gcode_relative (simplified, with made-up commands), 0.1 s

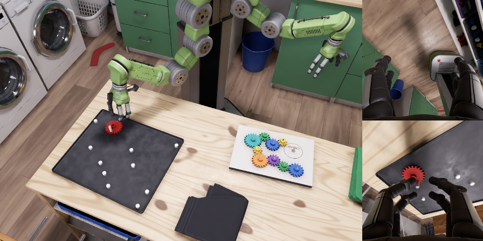R 125 -622 106, 4 -25 -97, 99 12 1, 26, tips 18 -21 147, 18 21 146, -18 21 147, -18 -21 146. L 397 350 97, 0 0 -100, 0 -100 0, 126, tips 18 74 147, 18 -74 147, -18 -74 147, -18 74 147. Base. Camera 1037 -808 1148, -55 30 -78, 52 85 -4

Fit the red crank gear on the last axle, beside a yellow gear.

T1 G91 G1 X-7.6 Y-7.8 Z-7.0 A0.0 B0.0 C-1.7 S25.5
